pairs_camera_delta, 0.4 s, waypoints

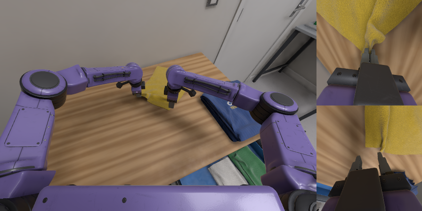R 77 -20 707, 2 48 88, 22 -86 47, 49. L -120 -69 791, -1 42 91, 7 90 -42, 7. Base. Head 0 56. Camera 1482, 0 -56 -83

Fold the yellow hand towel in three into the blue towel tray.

R: position x=-22 y=+3 z=+28 rotation rx=-0.1 ry=+3.2 rz=+4.7 grip=-6 | L: position x=-4 y=-3 z=+2 rotation rx=+0.0 ry=+6.2 rz=+8.7 | base forward=+0 left=+0 turn_left=+0.0
